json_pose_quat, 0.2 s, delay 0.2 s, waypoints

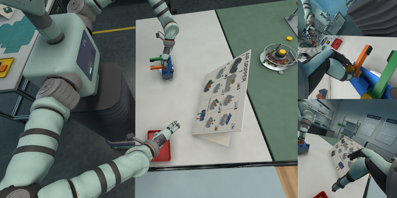R 387 -307 1086, 14 50 -85, 88 32 34, 81, tips 13 -10 103, 18 89 104, 3 90 105. L 422 126 985, 0 0 -100, 31 95 0, 19, tips 14 -22 105, 18 -53 105, 3 -54 105. Base. Camera 381 -484 1714, -8 46 -88, 99 -4 -12
{"right": {"position": [0.387, -0.307, 1.086], "rotation": [0.079, -0.520, -0.810, -0.260], "gripper": 0.081, "thumb": [0.013, -0.010, 0.103], "index": [0.018, 0.089, 0.104], "middle": [0.003, 0.090, 0.105]}, "left": {"position": [0.422, 0.126, 0.985], "rotation": [0.001, 0.157, 0.988, -0.001], "gripper": 0.019, "thumb": [0.014, -0.022, 0.105], "index": [0.018, -0.053, 0.105], "middle": [0.003, -0.054, 0.105]}, "base": [0.000, 0.000, 0.000]}

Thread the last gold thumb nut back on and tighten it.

{"left": {"position": [0.423, 0.125, 0.985], "rotation": [0.001, 0.524, 0.852, 0.003], "gripper": 0.004, "thumb": [0.013, -0.035, 0.101], "index": [0.018, -0.045, 0.103], "middle": [0.004, -0.051, 0.104]}}
